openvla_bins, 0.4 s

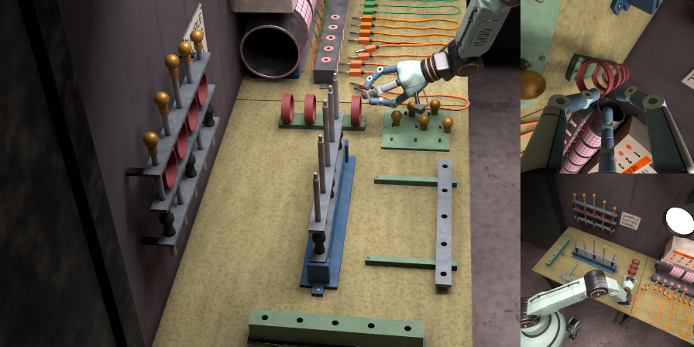R 274 -198 2163, -84 31 45, -52 -71 -47, 26, tips 0 -21 147, 18 10 146, -19 11 147. Base. Camera 1319, -8 -78 -63

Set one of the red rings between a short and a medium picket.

126 129 129 128 128 128 48 128 128 128 128 128 128 128 128 128 128 128 128
